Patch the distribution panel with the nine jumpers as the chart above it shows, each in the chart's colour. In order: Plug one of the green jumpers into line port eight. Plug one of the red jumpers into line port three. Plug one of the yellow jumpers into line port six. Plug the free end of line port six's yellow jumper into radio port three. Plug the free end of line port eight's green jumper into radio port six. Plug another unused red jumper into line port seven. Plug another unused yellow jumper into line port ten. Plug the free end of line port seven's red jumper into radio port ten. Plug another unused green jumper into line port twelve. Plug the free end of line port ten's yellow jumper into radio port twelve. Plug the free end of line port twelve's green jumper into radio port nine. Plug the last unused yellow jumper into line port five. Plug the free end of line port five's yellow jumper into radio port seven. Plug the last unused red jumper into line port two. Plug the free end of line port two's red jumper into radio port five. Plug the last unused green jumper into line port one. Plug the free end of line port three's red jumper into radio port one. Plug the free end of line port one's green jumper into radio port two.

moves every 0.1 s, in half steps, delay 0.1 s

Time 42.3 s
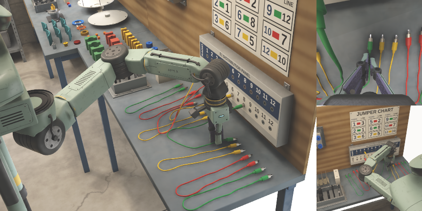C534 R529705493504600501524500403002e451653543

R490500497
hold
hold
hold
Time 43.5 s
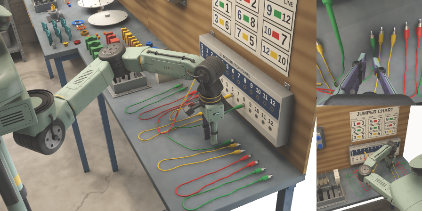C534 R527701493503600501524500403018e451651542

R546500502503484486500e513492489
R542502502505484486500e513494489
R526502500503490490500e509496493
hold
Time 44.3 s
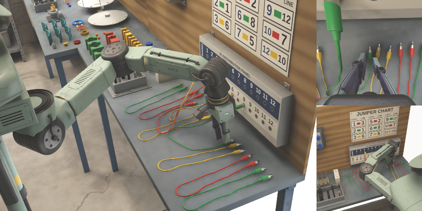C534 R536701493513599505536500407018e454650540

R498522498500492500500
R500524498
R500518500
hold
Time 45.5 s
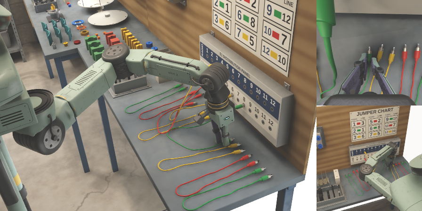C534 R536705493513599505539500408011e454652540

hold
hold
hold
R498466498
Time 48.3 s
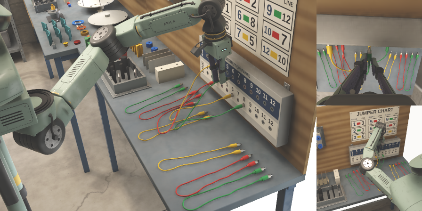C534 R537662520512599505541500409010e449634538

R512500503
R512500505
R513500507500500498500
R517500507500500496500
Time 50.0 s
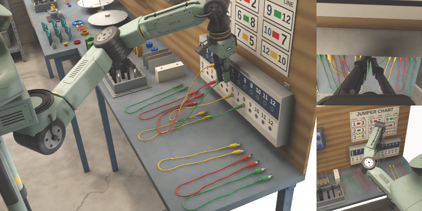C534 R541662521512599505540500409010e451634536

R496498498498500502507
hold
hold
R500498498
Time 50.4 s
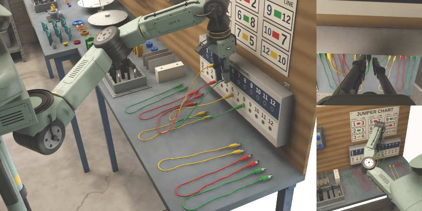C534 R540662521511599505540500409017e451634536

R492482475e497484494
R486468447e497474488
R491472415502498498500
R505490396502496498500
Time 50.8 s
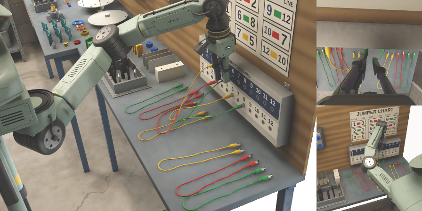C534 R538657511512599505541500409017e452631534

R514500383
R514502383500498500500e540488455
R514512385500496498500e538490455
R513528391e538502459
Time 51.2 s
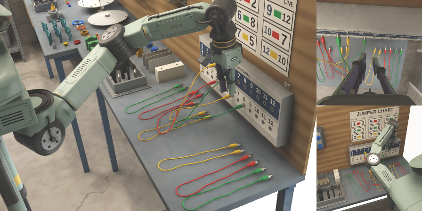C534 R541658490512599506543501410017e460629525

R516556407e537520469
R516582429500498500500e534532481
R515598459e524542498
R514608481e515550511
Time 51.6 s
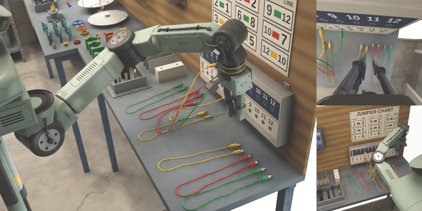C534 R544671473512599507545501410017e467634521

R510614497e508554519
R510610503e506554519
R510594505e505546514
R508576505e503536510
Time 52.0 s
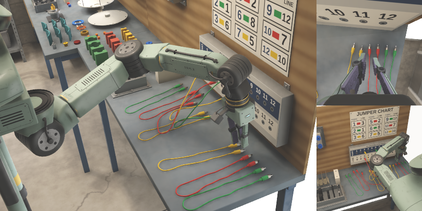C534 R546693472512599507545501410017e469645524

R502546502
hold
R500500500
hold
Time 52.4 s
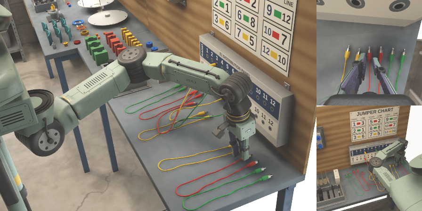C534 R547702472512599507545500410017e469648524

hold
R500510500
R500520500
R500524500
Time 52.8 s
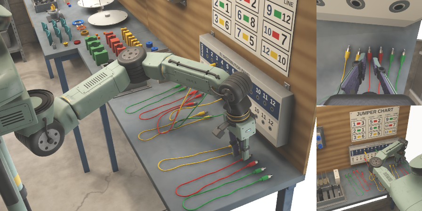C534 R547703472512599507545500410017e469649525

R500516500
R500508500
hold
hold
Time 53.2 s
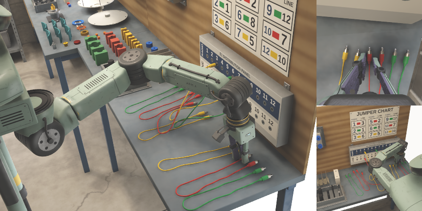C534 R547705472512599507545500410017e469650525

R500504500500502500482
hold
hold
hold
hold
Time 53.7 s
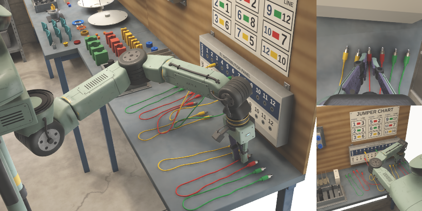C534 R547705472513599507544501410011e469650525

hold
hold
hold
hold
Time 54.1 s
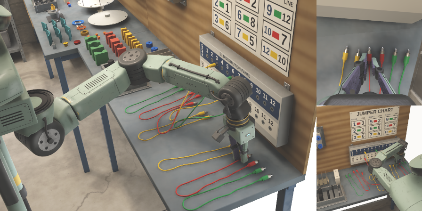C534 R547705472513599507544500410010e469650525

hold
R498468498
R496430498e494466496
R492402505e488450495
R489396515e484448497
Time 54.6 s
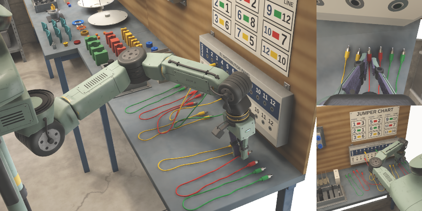C534 R547696472513599506544500410010e468644524

R485404537502500502500e477454506
R481416559504502504500e471460514
R479440583509504507500e466468521
R478466596513504507500e466478525
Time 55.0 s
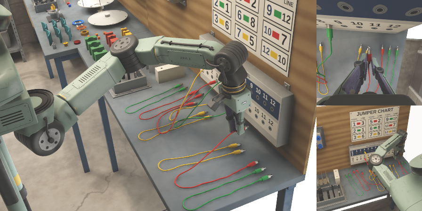C534 R543678481511599508543502410010e463636527

R481482609513504507500e465486529
R481496605511504507500e467496529
R488506591510504505500e472500526
R496516574510504505500
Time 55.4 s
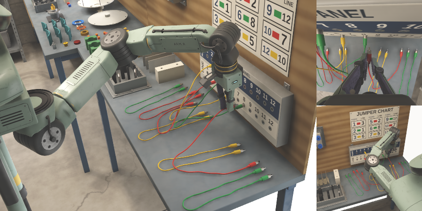C534 R539674502507598516540512409010e455634533

R508526549
R516530525
R513522509
R506508502
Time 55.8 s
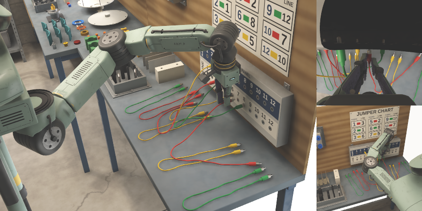C534 R541680511505598519538516409010e456637534

hold
hold
R504500500
R508498503500500498500
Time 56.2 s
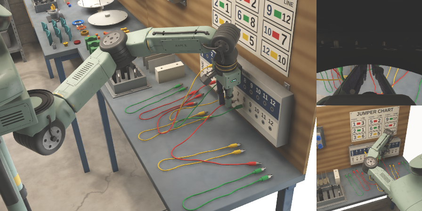C534 R541680511506598519538516409010e456637534

R510500503
R512500505
R514502505502500494500
R517504507505502486500
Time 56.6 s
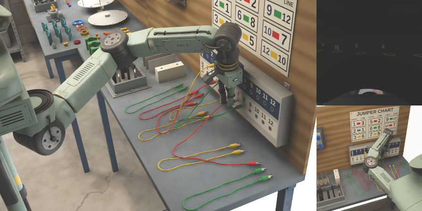C534 R543680512507598520539516409010e457637533

R517504507505502486500
R519502508503502490500
R521502508
hold
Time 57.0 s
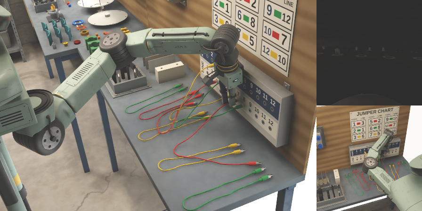C534 R544680513511597521538516409010e456638534

R508500503
R502500500500500496500
R500498500500500498500
R496498498500500500500e496492500
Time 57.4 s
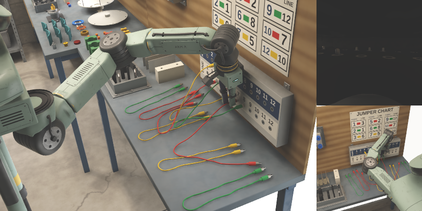C534 R544680513512597521539515409010e456638535

hold
hold
R496498498500500502510
R496498498500500502507
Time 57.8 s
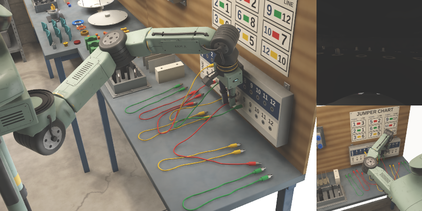C534 R544680513512597521539515409011e455637534

hold
hold
R498496498
R488478479498504500500
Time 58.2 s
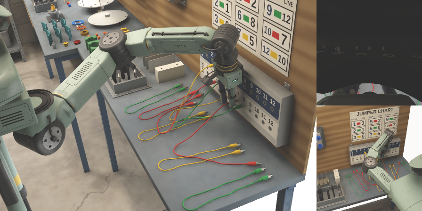C534 R543679512511597521538515409018e455637534

R480462454494510499500
R478472426486518499500
R483498412480524500500e504510502
R491530413480524500500e510526505
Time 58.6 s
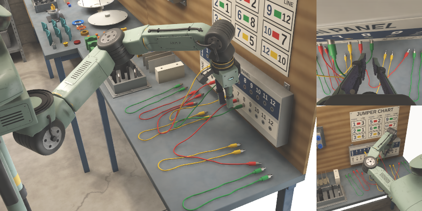C534 R540675499514598512528508404018e455636535

R496552427484520501500e514536505
R500580452490510501500e511548509
R504598472e509548509
R507598491e507548509
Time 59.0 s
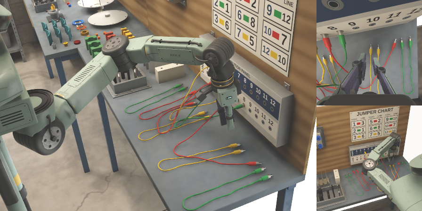C534 R540690488514599503519500402018e457645536

R506584499e505544508
R504550502e501526506
hold
hold
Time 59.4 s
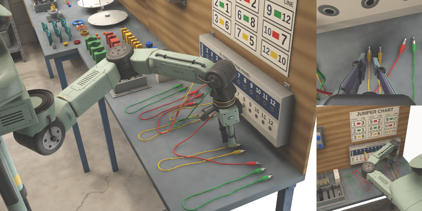C534 R541702488514599503520500402018e458650537

R500498500500502500500
hold
hold
R498510498
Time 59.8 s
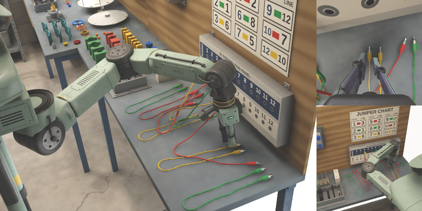C534 R541701488514599503519500402018e458650537

R498522498
R498524500
R500518502
hold
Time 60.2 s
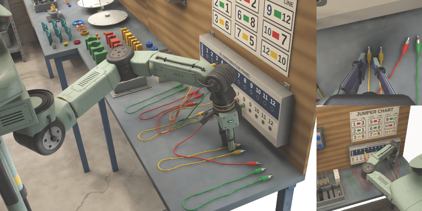C534 R540705488514599503519500402017e458653537

hold
R500506500500500500482
hold
hold
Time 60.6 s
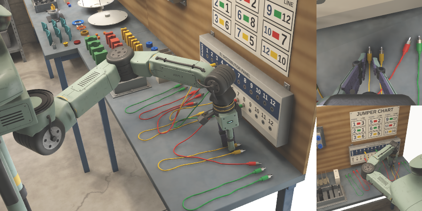C534 R540705488514599503519501402012e458653538

hold
hold
R500504498
hold
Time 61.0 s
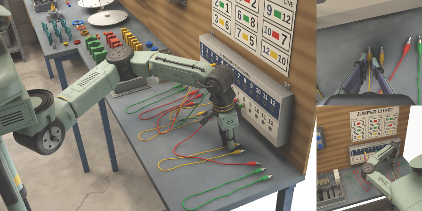C534 R540705488514599503519501402011e458653538

hold
R498464498
R498424496e499462492
R504396496500494500500e502442482
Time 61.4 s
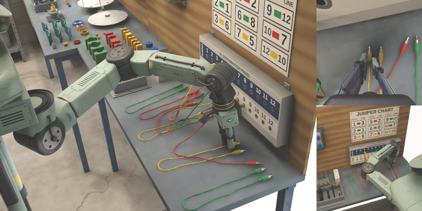C534 R540698488514599503519500402010e458649537

R513400493500488502500
R527422492500476502500
R537446493500468500500
R542470502500474500500
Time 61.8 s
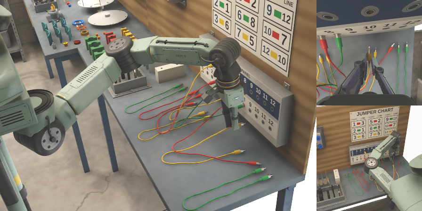C534 R545682486513599504533500406010e462641530

R542484508500486500500
R527496508
hold
hold
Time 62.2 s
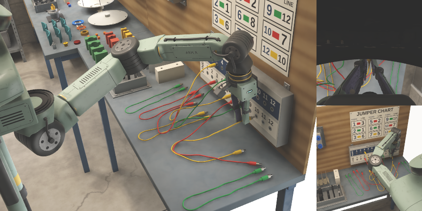C534 R550680487512599505539500408010e465640526

hold
R504500500
R510502503
R512502503
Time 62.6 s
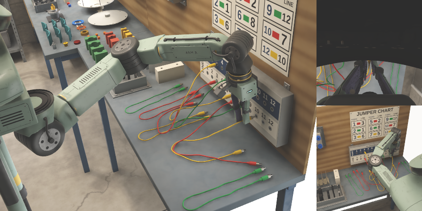C534 R551680488512599505539500408010e466640525

R512502505
R514500505502500494500e496492500
R517502507505500488500
R517502507505500488500
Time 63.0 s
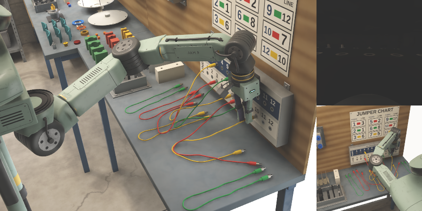C534 R553680488515599506539500408010e466639525

R517502507503500492500
hold
hold
R510500505
R504500502500500496500
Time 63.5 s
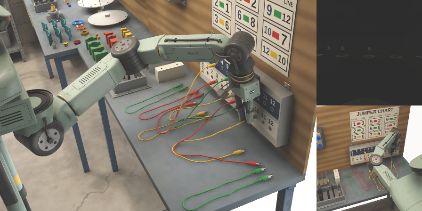C534 R554680489516599507539500408010e466640525

R500498500500500498500
R498498500
R498498500500500500500
hold
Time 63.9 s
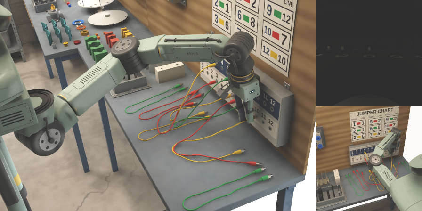C534 R554680489516598507539500408010e466640525

hold
R498498498500500500510
R498498498500500500507
hold
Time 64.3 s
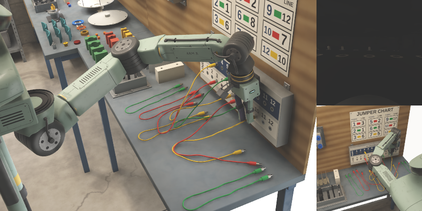C534 R553680488516598507539500408015e466640525

hold
R498498500
R489480491500504500500
R480466478500510500500
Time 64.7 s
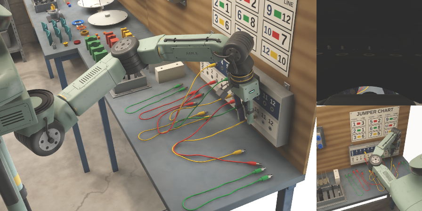C534 R553680488516598507539500408018e465639526

R483470468500522502500
R491490467500530502500
R497504466498536502500e506502495
R497506464498538502500
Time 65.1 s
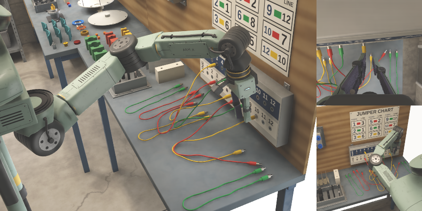C534 R550675481516599503519500402018e465638525

R499506466500538502500
R499510468500538502500
R498514472500536502500
R498516474500536502500
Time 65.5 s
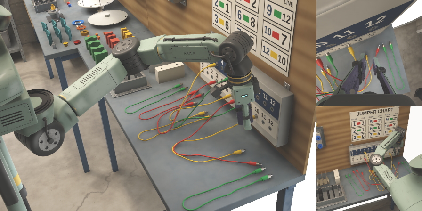C534 R550677475516599499495500400018e468641523

R500524472500532502500
R503538470500528502500e513514491
R504566472500518502500
R506588478
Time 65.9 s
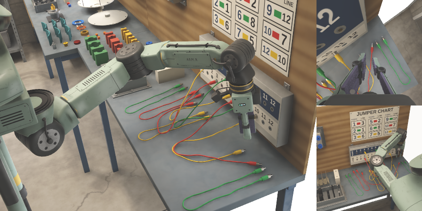C534 R550683469513599496474500403018e470645522

R507594491500500500500
R506580499e503538508
R504550502
hold
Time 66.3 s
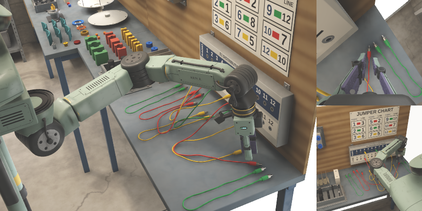C534 R551701467513599496473500404018e471653523

hold
hold
hold
R500512500
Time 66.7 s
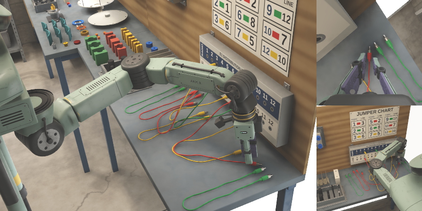C534 R551701467513599496473500404018e471653523

R498522498
R500526500
R500516500
R500508500
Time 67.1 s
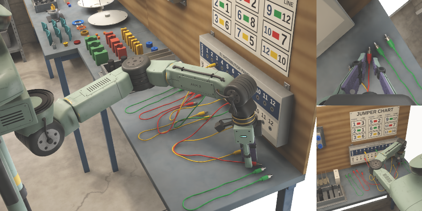C534 R551705467513599496473500404018e471655524

hold
hold
R500506500500500500482
hold
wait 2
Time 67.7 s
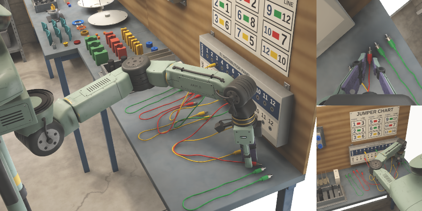C534 R551705468514599497473501404012e471655524

hold
hold
hold
hold
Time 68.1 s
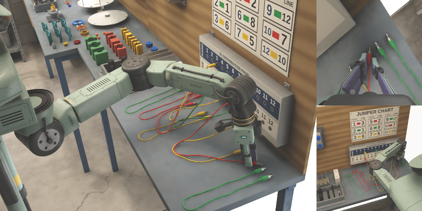C534 R551705468514599497473500404011e471655524

hold
hold
R496468496
R494428496e499460492
